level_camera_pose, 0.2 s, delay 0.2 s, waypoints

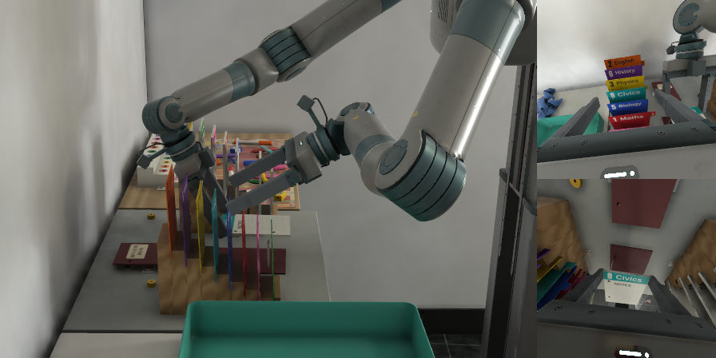R -87 663 1559, 47 89 -1, 2 0 100, 104. L -56 530 1376, -87 50 -1, -1 0 100, 128. Base. Camera 760, 0 34 94, 100 -1 0
R478666640547589499502500600104 L486632594413550499499500600128 B500500500

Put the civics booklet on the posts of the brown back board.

R476667640547588499502500600096 L484634594413550499499500600128
